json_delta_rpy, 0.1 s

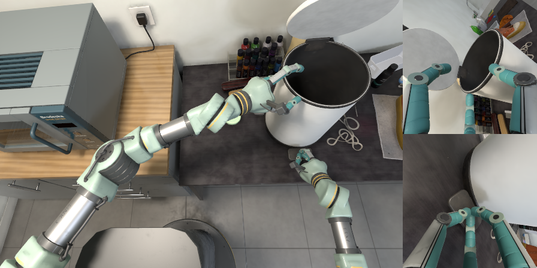R 481 -539 31, 78 6 -63, 38 -84 39, 0, tips 0 -6 147, 8 5 148, -7 5 147. L 574 -415 391, 46 -86 -20, -81 -32 -49, 80, tips 0 49 147, 42 -24 147, -41 -24 147. Camera 205 -222 911, 40 9 -91, 0 -100 -10

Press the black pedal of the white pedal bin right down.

{"right": {"thumb": {"thumb_x": 0.0, "thumb_y": -2.2, "thumb_z": 0.7}}, "left": {"grip": 0.57}}
